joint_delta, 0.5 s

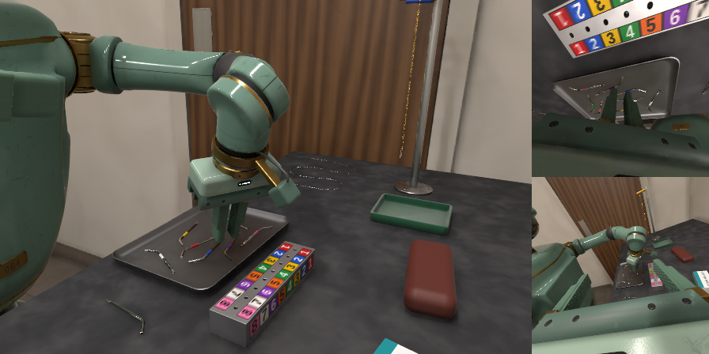R joints 56 36 7 105 -96 117 -63, 474 -227 293, -2 99 -16, 99 -1 -17, 110. L joints 101 17 -88 88 -136 138 -20, 487 90 51, -26 23 -94, -65 -76 0, 13. Torso joints 193. Camera 703 -374 308, -30 90 -33, 95 32 0

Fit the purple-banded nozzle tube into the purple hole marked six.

L473508502505493476510500
